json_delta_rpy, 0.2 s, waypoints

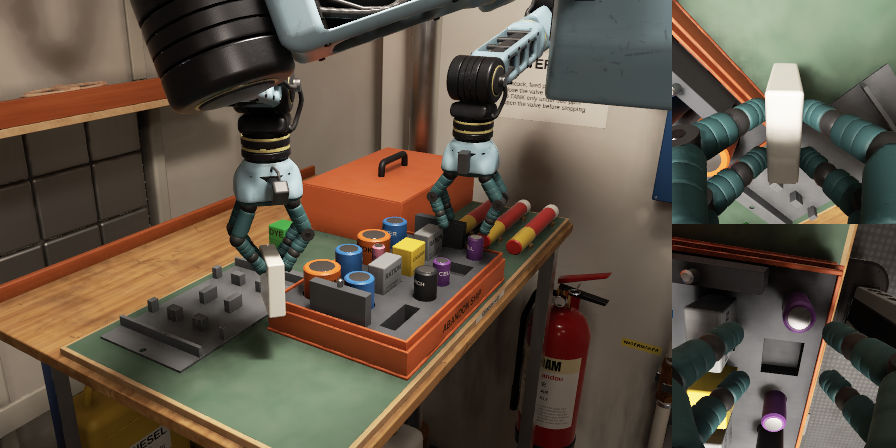R 283 -132 1030, 0 -3 -100, -99 -16 0, 49, tips 19 -33 131, 19 32 131, -19 33 131, -19 -32 131. L 417 190 1051, 0 0 -100, 64 77 0, 17, tips 18 16 130, 19 -16 130, -19 -17 130, -19 16 130. Base. Camera -77 761 1382, 53 -77 -36, -83 -56 -1

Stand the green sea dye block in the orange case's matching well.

{"right": {"position": {"x": 44.3, "y": 6.0, "z": 0.0}, "rotation": {"roll": -1.5, "pitch": -1.2, "yaw": 10.3}, "thumb": {"thumb_x": 0.0, "thumb_y": -0.3, "thumb_z": 0.0}, "index": {"index_x": 0.0, "index_y": 0.5, "index_z": 0.0}, "middle": {"middle_x": 0.0, "middle_y": 0.5, "middle_z": 0.0}, "ring": {"ring_x": 0.0, "ring_y": -0.5, "ring_z": 0.0}}, "left": {"position": {"x": -33.0, "y": -22.6, "z": 40.0}, "rotation": {"roll": 0.1, "pitch": 0.5, "yaw": -12.8}, "grip": 0.02, "thumb": {"thumb_x": 0.3, "thumb_y": -9.2, "thumb_z": -3.1}, "index": {"index_x": 0.0, "index_y": 16.9, "index_z": -7.3}, "middle": {"middle_x": 0.0, "middle_y": 16.0, "middle_z": -6.4}, "ring": {"ring_x": 0.0, "ring_y": -16.9, "ring_z": -7.3}}, "base": {"forward": 0.9, "left": -0.5, "turn_left": 0.0}}
